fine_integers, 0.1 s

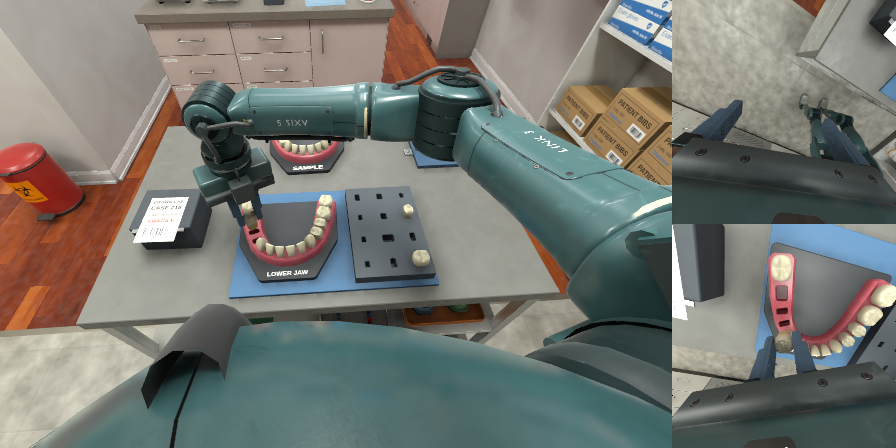R 492 5 979, 0 0 -100, 18 -98 0, 23. L 366 443 1153, 0 0 -100, 0 -100 0, 110. Base. Head -20 52. Camera 100 -25 1407, 58 -21 -79, -34 -94 0
49213,493,97850,-31259,-2808,51,2344,36561,44294,115315,-31413,-23,-13,11000,0,0,0,-3443,9030

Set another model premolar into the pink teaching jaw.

49215,491,96885,-31259,-2829,56,48,36561,44294,115316,-31414,-24,-15,11000,-2,-11,0,-3433,9028
